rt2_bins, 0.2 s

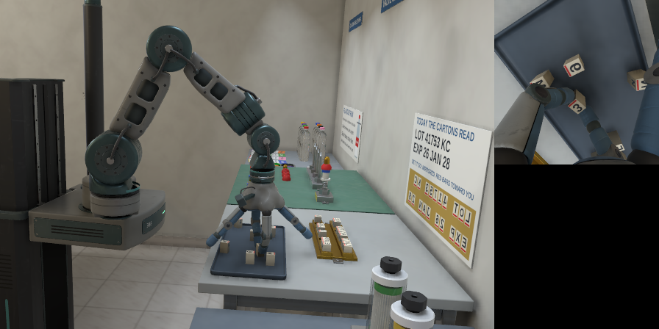R 471 -47 35, 3 1 -100, -38 93 0, 17, tips 0 -17 159, 124 0 139, 0 18 159, -124 0 138. Base. Camera 570 -1082 437, -13 97 -19, 99 14 5

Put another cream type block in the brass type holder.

0 128 128 141 128 128 128 252 128 128 128 126 128 131 128 128 128 130 128 131 128 128 128
